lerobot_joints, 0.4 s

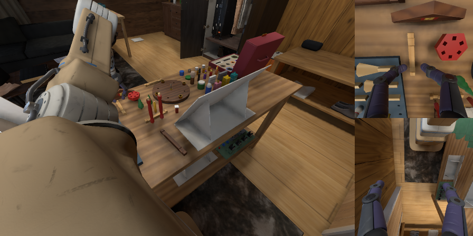R joints 148 16 -120 99 -71 50 77, 367 -177 305, 0 0 -100, 0 100 0, 126, tips 0 -74 146, 0 74 147. L joints 130 57 111 63 47 40 -42, 160 750 73, -1 -1 -100, 100 0 -1, 29, tips 0 23 146, 0 -23 146. Torso joints 439. Base. Head 55 45. Camera 72 70 537, 40 58 -71, 82 -57 0
{"right_j1.pos": 147.6, "right_j2.pos": 15.8, "right_j3.pos": -120.0, "right_j4.pos": 98.8, "right_j5.pos": -70.6, "right_j6.pos": 50.2, "right_j7.pos": 77.5, "right_grip.pos": 100, "right_thumb_x.pos": 0.0, "right_thumb_y.pos": -74.4, "right_thumb_z.pos": 146.1, "right_index_x.pos": 0.0, "right_index_y.pos": 73.6, "right_index_z.pos": 146.7, "left_j1.pos": 129.7, "left_j2.pos": 57.3, "left_j3.pos": 111.0, "left_j4.pos": 62.9, "left_j5.pos": 46.8, "left_j6.pos": 40.3, "left_j7.pos": -42.1, "left_grip.pos": 23, "left_thumb_x.pos": 0.0, "left_thumb_y.pos": 22.9, "left_thumb_z.pos": 145.7, "left_index_x.pos": 0.0, "left_index_y.pos": -22.5, "left_index_z.pos": 146.3, "t1.pos": 439.2, "forward.pos": 0.0, "left.pos": 0.0, "turn_left.pos": 0.0, "pan.pos": 55.1, "tilt.pos": 45.1}

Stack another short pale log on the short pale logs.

{"right_j1.pos": 147.5, "right_j2.pos": 15.8, "right_j3.pos": -120.0, "right_j4.pos": 98.8, "right_j5.pos": -70.6, "right_j6.pos": 50.2, "right_j7.pos": 77.5, "right_grip.pos": 100, "right_thumb_x.pos": 0.0, "right_thumb_y.pos": -74.4, "right_thumb_z.pos": 146.1, "right_index_x.pos": 0.0, "right_index_y.pos": 73.6, "right_index_z.pos": 146.7, "left_j1.pos": 127.4, "left_j2.pos": 59.9, "left_j3.pos": 113.4, "left_j4.pos": 60.3, "left_j5.pos": 45.7, "left_j6.pos": 39.6, "left_j7.pos": -42.8, "left_grip.pos": 23, "left_thumb_x.pos": 0.0, "left_thumb_y.pos": 22.8, "left_thumb_z.pos": 145.8, "left_index_x.pos": 0.0, "left_index_y.pos": -22.5, "left_index_z.pos": 146.2, "t1.pos": 439.3, "forward.pos": 0.2, "left.pos": 0.0, "turn_left.pos": 0.0, "pan.pos": 55.0, "tilt.pos": 45.0}
